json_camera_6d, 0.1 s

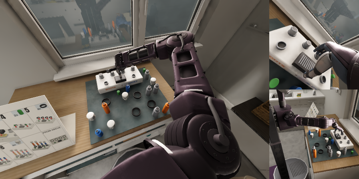R -108 -107 667, 3 59 81, -38 -74 55, 73, tips 12 -4 104, 18 82 105, 3 81 105, -10 82 102, -23 81 89. Base. Head -37 51. Camera 589, 0 -61 -79
{"arm": {"position": [-0.108, -0.107, 0.667], "rotation": [-0.925, 0.321, -0.202, -0.378, -0.742, 0.554], "gripper": 0.073, "thumb": [0.012, -0.004, 0.104], "index": [0.018, 0.082, 0.105], "middle": [0.003, 0.081, 0.105], "ring": [-0.010, 0.082, 0.102], "little": [-0.023, 0.081, 0.089]}, "base": [0.000, 0.000, 0.000], "head": [-0.644, 0.896]}

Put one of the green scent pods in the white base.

{"arm": {"position": [-0.108, -0.110, 0.663], "rotation": [-0.925, 0.321, -0.203, -0.379, -0.741, 0.554], "gripper": 0.073, "thumb": [0.012, -0.004, 0.104], "index": [0.018, 0.082, 0.105], "middle": [0.003, 0.082, 0.106], "ring": [-0.010, 0.082, 0.102], "little": [-0.023, 0.082, 0.089]}, "base": [0.000, 0.000, 0.000], "head": [-0.643, 0.896]}
